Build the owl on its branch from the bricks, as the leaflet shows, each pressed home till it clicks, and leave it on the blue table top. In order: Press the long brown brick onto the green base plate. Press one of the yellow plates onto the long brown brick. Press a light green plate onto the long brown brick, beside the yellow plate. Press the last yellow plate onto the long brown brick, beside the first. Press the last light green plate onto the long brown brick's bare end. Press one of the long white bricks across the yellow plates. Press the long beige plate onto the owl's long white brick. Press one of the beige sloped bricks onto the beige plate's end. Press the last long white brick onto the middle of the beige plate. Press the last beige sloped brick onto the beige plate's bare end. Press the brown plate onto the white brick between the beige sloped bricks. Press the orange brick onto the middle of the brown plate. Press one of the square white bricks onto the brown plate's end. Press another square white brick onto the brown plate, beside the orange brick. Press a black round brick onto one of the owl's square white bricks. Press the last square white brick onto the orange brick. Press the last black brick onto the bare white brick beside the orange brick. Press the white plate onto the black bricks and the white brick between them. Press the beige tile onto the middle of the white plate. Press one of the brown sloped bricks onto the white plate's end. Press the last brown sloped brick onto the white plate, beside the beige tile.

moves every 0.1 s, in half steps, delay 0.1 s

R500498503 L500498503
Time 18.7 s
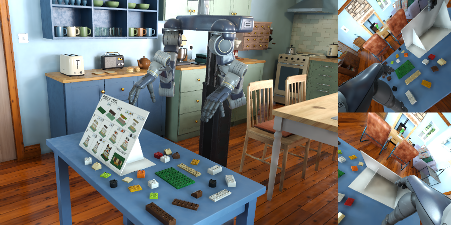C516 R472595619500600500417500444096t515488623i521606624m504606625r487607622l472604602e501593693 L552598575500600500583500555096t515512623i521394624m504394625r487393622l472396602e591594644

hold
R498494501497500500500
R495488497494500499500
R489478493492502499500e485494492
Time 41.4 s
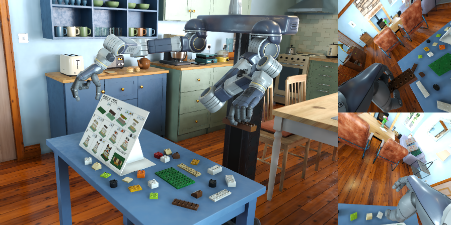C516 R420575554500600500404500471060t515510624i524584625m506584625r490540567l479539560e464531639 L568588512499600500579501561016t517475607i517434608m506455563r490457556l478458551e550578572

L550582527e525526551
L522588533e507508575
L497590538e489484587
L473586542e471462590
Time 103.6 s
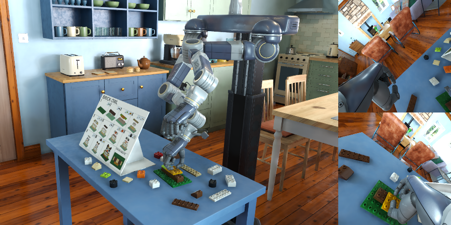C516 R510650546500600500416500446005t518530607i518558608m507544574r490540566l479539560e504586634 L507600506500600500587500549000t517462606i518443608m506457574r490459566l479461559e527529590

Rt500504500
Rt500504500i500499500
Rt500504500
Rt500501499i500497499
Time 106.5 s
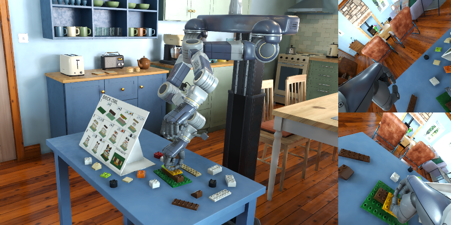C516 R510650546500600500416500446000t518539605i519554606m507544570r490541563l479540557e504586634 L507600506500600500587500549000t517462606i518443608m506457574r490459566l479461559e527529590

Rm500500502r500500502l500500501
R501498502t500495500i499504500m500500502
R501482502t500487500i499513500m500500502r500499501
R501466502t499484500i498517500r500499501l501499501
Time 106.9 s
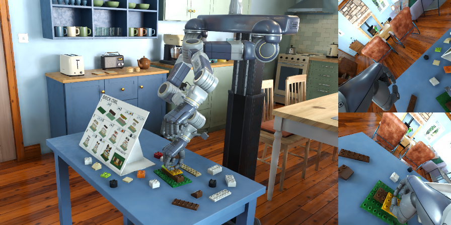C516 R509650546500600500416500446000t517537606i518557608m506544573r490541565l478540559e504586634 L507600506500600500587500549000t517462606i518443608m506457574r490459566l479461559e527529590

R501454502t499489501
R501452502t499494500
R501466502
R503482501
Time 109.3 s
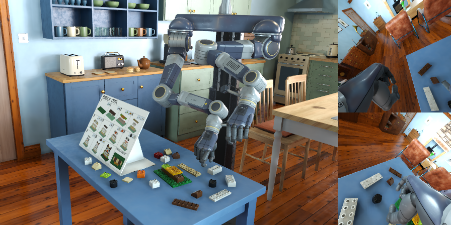C516 R546639536500600500451500413024t516520606i516574608m506544574r490540566l479539559e498585612 L562600500500600500554500584000t517462606i518443608m506457574r490459566l479461559e540529583

B498477580
B498477577
B498478574
B498480570
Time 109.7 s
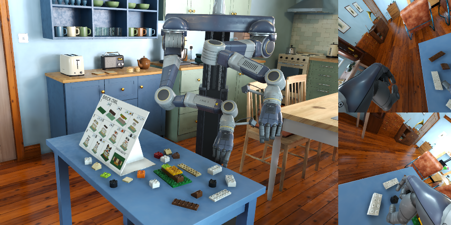C516 R565639538500600500473500404024t516520606i516574608m506544574r490540566l479539559e500585599 L589600506500600500532500595000t517462606i518443608m506457574r490459566l479461559e548529582

B497481565
B498483560
B498485553
B498487545
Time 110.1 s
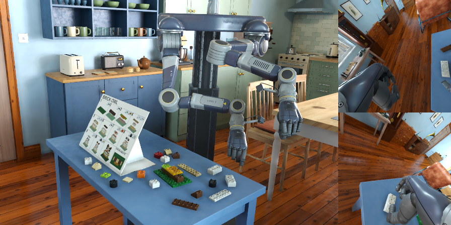C516 R579638543500600500493500400024t516520606i516574608m506544574r490540566l479539559e504585590 L609600517500600500513500599000t517462606i518443608m506457574r490459566l479461559e554529583

B498489536
B499492528
B500495519
B500497510
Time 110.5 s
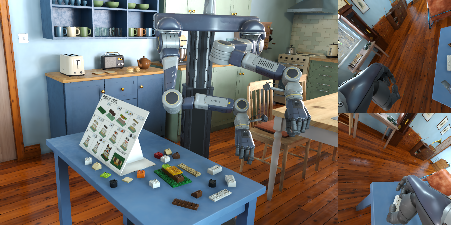C516 R586639546500600500503500400024t516520606i516574608m506544574r490540566l479539559e507585585 L619600524500600500502500600000t517462606i518443608m506457574r490459566l479461559e558529584

hold
hold
hold
E491500
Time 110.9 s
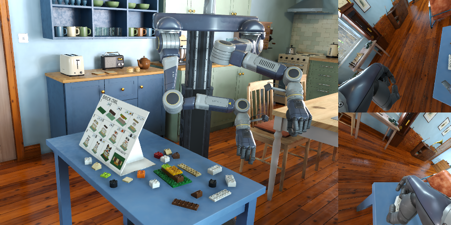C516 R587639547500600500504500400024t516520606i516574608m506544574r490540566l479539559e507585584 L620600524500600500501500600000t517462606i518443608m506457574r490459566l479461559e558529584

E468499
E435498
E402498
E378497
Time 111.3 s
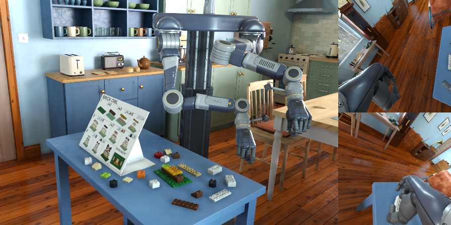C516 R587639547500600500504500400024t516520606i516574608m506544574r490540566l479539559e507585584 L620600524500600500501500600000t517462606i518443608m506457574r490459566l479461559e558529584

E366497
E368497
E385498
E414498
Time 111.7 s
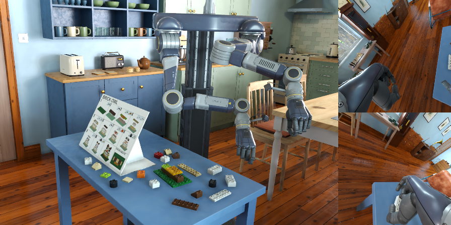C516 R587639547500600500504500400024t516520606i516574608m506544574r490540566l479539559e507585584 L620600524500600500501500600000t517462606i518443608m506457574r490459566l479461559e558529584

E449499
hold
hold
hold
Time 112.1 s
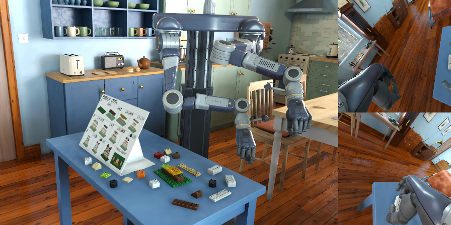C516 R587639547500600500504500400024t516520606i516574608m506544574r490540566l479539559e507585584 L620600524500600500501500600000t517462606i518443608m506457574r490459566l479461559e558529584

hold
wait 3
Re500484479
Re500470461
Re500464456
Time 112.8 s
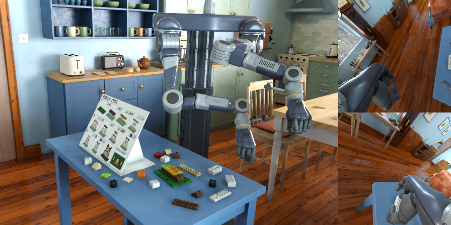C516 R587639547500600500504500400024t516520606i516574608m506544574r490540566l479539559e507584583 L620600524500600500501500600000t517462606i518443608m506457574r490459566l479461559e558529584

Re503462457
Re506460459
Re508462465
hold
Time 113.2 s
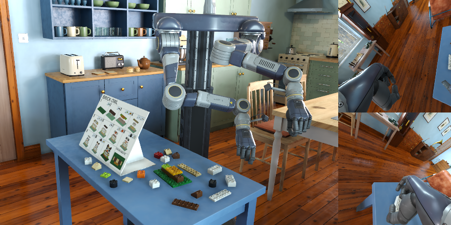C516 R587639547500600500504500400024t516520606i516574608m506544574r490540566l479539559e508575574 L620600524500600500501500600000t517462606i518443608m506457574r490459566l479461559e558529584

hold
hold
R495478496500496500500
R489456488500492500500
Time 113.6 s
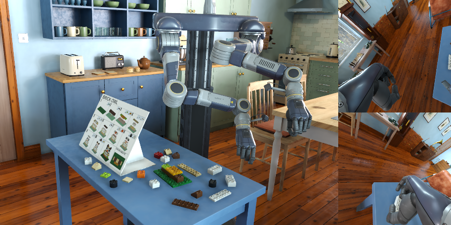C516 R587639547500600500504500400024t516520606i516574608m506544574r490540566l479539559e508573571 L620600524500600500501500600000t517462606i518443608m506457574r490459566l479461559e558529584

R473446469500488500500e461476476
R458446452500486500500e443470473
R443454438500484500500e429472481
R433466432500484500500e422476490
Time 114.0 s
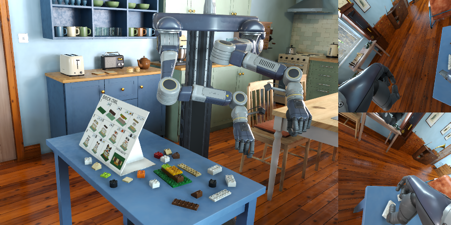C516 R581628540500600500512500401024t516520606i516574608m506544574r490540566l479539559e499568567 L620600524500600500501500600000t517462606i518443608m506457574r490459566l479461559e558529584

R426476432500484500500e419476496
R422484437500484500500e419478503
R419490441500484500500e420478509
R416496443500482500500e425476514
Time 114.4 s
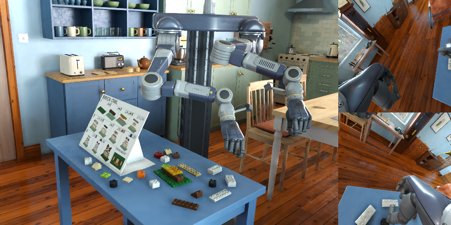C516 R565623525500600500524500403024t516520606i516574608m506544574r490540566l479539559e481563566 L619600524500600500501500600000t517462606i518443608m506457574r490459566l479461559e558529584

R412500447500482500500e427474517
R408504454500484500500e431476521
R406506457500484500500e437476523
R405508465500484500500e442472524
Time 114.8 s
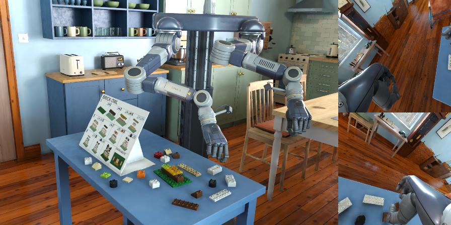C516 R546623513500600500537500407024t516520606i516574608m506544574r490540566l479539559e465558570 L619600524500600500501500600000t517462606i518443608m506457574r490459566l479461559e558529584

R402512471500484500500e445470525
R402514478500484500500e450470525
R400516487500484500500e453472527
R399518494500482500500e459476529
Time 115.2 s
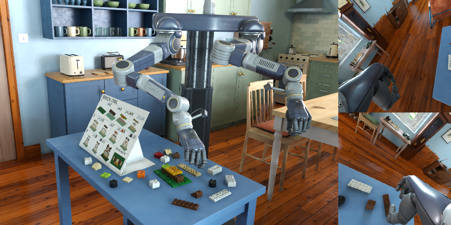C516 R524626506500600500548500412024t516520606i516574608m506544574r490540566l479539559e453552576 L619600524500600500501500600000t517462606i518443608m506457574r490459566l479461559e558529584

R401520500500482500500e463488535
R401520509500482500500e467504542
R403522517500482500500
R405522523500482500500
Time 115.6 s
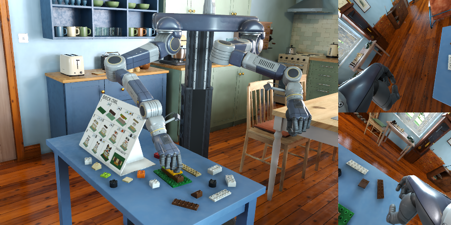C516 R502630505500600500559500419024t516520606i516574608m506544574r490540566l479539559e444549584 L619600524500600500501500600000t517462606i518443608m506457574r490459566l479461559e558529584

R407524531500482500500
R408526537500482500500
R411526542501482502500e492526546
R414524547499482503500e492518542
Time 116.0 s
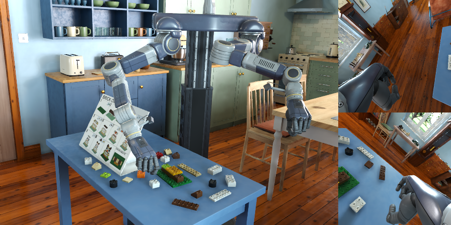C516 R481636511501600500569500427024t516520606i516574608m506544574r490540566l479539559e440558598 L619600524500600500501500600000t517462606i518443608m506457574r490459566l479461559e558529584

R415524552498482501500e494516541
R418526557500484500500
R420524561501484502500
R424524565501482502500
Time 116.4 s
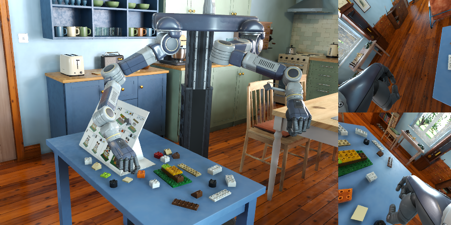C516 R461642522500600499577499437024t516520606i516574608m506544574r490540566l479539559e438562608 L619600524500600500501500600000t517462606i518443608m506457574r490459566l479461559e558529584

R426524568500482500500
R433524571500482500500e496502521
R441520566501486502500
R452516556501488502500
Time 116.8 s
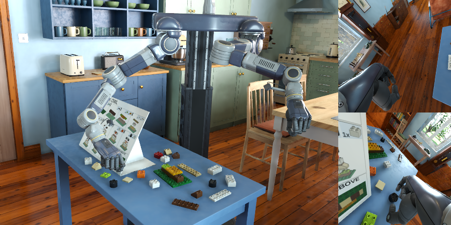C516 R445648537501600499585499448024t516520606i516574608m506544574r490540566l479539559e437564615 L619600524500600500501500600000t517462606i518443608m506457574r490459566l479461559e558529584

R468512544503490501500
R479508531501494502500
R488504519500496500500
R495502512
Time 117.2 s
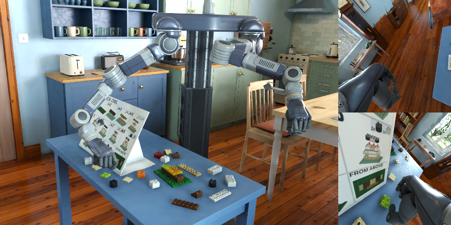C516 R437651546500600500589500454024t516520606i516574608m506544574r490540566l479539559e437564618 L619600524500600500501500600000t517462606i518443608m506457574r490459566l479461559e558529584

R499500505
hold
hold
hold
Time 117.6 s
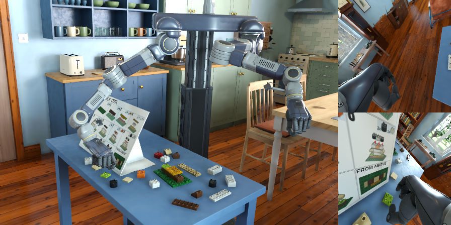C516 R436651547500600500589500455024t516520606i516574608m506544574r490540566l479539559e437565618 L619600524500600500501500600000t517462606i518443608m506457574r490459566l479461559e558529584

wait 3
R504498502
R505498501
R504498502
hold
hold
R504514502
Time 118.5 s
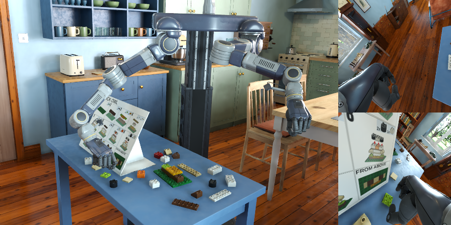C516 R436651547500600500589500455024t516520606i516574608m506544574r490540566l479539559e437565618 L619600524500600500501500600000t517462606i518443608m506457574r490459566l479461559e558529584

R506530503
R507538505
R505536504
R504526502
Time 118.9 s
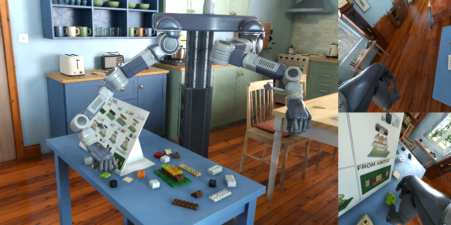C516 R437657548500600500589500455024t516520606i516574608m506544574r490540566l479539559e440567616 L619600524500600500501500600000t517462606i518443608m506457574r490459566l479461559e558529584

R501514502
R501506502
hold
R502502503
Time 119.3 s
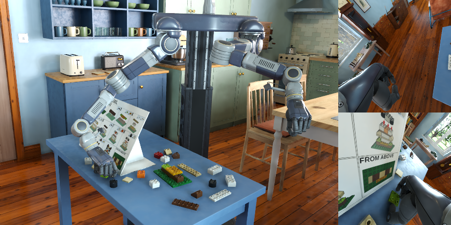C516 R437661548500600500589500455024t516520606i517574607m506544574r490540566l479539559e442569613 L619600524500600500501500600000t517462606i518443608m506457574r490459566l479461559e558529584

hold
hold
Rt501508500i501492501
Rt501511500i501489501
Rt501511500i501488501
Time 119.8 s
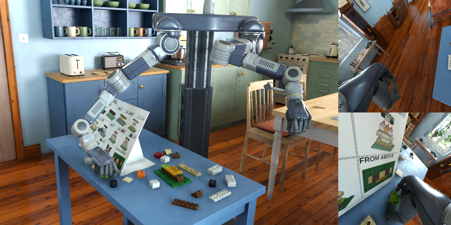C516 R437661548501600500589499455018t517524606i517570607m506544574r490540566l479539559e442569613 L619600524500600500501500600000t517462606i518443608m506457574r490459566l479461559e558529584

Rt500502500i500499500
Rt500502497i501496497m500500498r500500498l500500498
Rt501506496i502492495m500500497r500500497
R502490499501498502500t501508497i502490496m500500497l501500497
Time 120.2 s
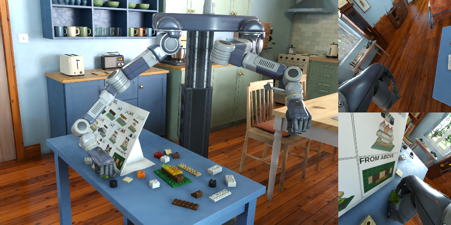C516 R437661548500600500589500455016t517525606i517568607m506544573r490540565l479539558e442569613 L619600524500600500501500600000t517462606i518443608m506457574r490459566l479461559e558529584

R506468494500494500500t501510497i502488496m500500497r500500497e486480504
R521454481500486500500m500500497r500500497l501501497e485476490
R541456460500478500500t500511496m500500497r500500497e497478467
R563462445500472500500m500500497r500500497l500500498e506482443
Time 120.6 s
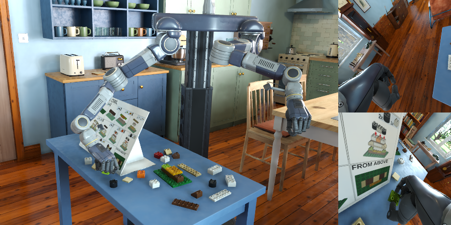C516 R440655544500600500592500462015t517525607i518567608m506544569r491540561l480540555e439566613 L619600524500600500501500600000t517462606i518443608m506457574r490459566l479461559e558529584

R574470441500468500500m500500497r499500497l500500498e514482432
R582476446500468500500
R588478453500468500500m500500497r500501498l500501498
R594480462498468501500
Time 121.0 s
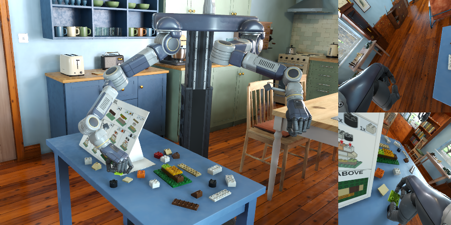C516 R456649532500600501599500484015t517525607i518567608m506544565r490540558l479540553e442563600 L619600524500600500501500600000t517462606i518443608m506457574r490459566l479461559e558529584

R597484472498468501500e529492446
R599488484499468498500m500501499r499501499l500501499e529492451
R603490494499468498500
R601492503500468500500
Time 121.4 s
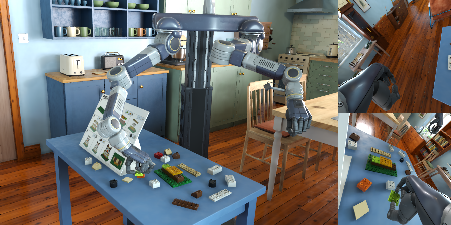C516 R478646526500600500600500509016t517525607i518567608m506544563r490541557l479541551e448561589 L619600524500600500501500600000t517462606i518443608m506457574r490459566l479461559e558528584

R601494515500468500500t501511495r500502499
R600498525500468500500e527502471
R596502534500468500500e526500473
R586506540500470500500e525504479
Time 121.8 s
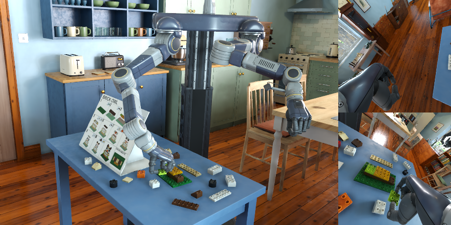C516 R500646529499600500594500534016t517525607i518567608m506545563r490543556l478541551e453562582 L619600524500600500501500600000t517462606i518443608m506457574r490459566l479461559e558529584

R572510541499474498500
R555510535499480498500
R538510526500486500500
R523510519500490500500
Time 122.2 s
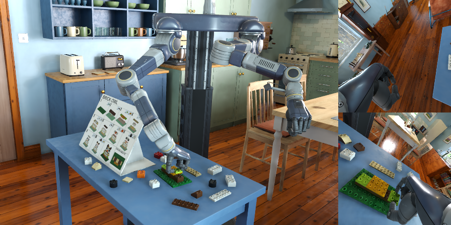C516 R514648537500600500587500550016t517525607i518567608m506545563r490543556l478541551e458563579 L619600524500600500501500600000t517462606i518443608m506457574r490459566l479461559e558529584

R510508510500494500500
R503506505
hold
hold
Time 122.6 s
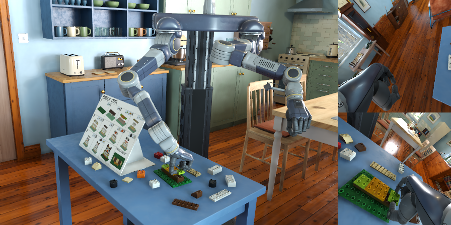C516 R516650538500600500585500553016t517525607i518567608m506545563r490543556l478541551e460565579 L619600524500600500501500600000t517462606i518443608m506457574r490459566l479461559e558529584

hold
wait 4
R498506501505500504500
R497514502508500507500
R498514504
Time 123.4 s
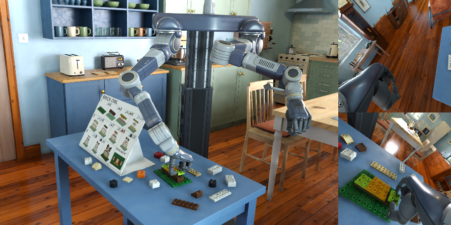C516 R515651538498600502585500553016t517525607i518567608m506545563r490543556l478541551e461565578 L619600524500600500501500600000t517462606i518443608m506457574r490459566l479461559e558529584

R499510503
R499506503
R500504504
hold
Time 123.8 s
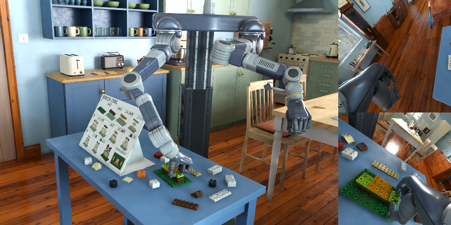C516 R515654539497600504585500553016t517525607i518567608m506545563r490543556l478541551e463566577 L619600524500600500501500600000t517462606i518443608m506457574r490459566l479461559e558529584

hold
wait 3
Rt501516493i502483492r500500501
R501500502t502521490i504480489
R501504502i504479489
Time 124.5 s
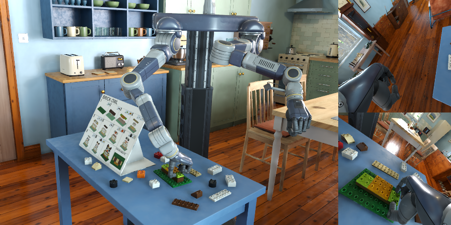C516 R515654539497600504585500553016t517525607i517567608m506545563r490543556l478541551e463566577 L619600524500600500501500600000t517462606i518443608m506457574r490459566l479461559e558529584

R501508502499500503500t502522490r500500499
R501514502498500504500i504478489
R499518503498500504500
R501518502498500504500
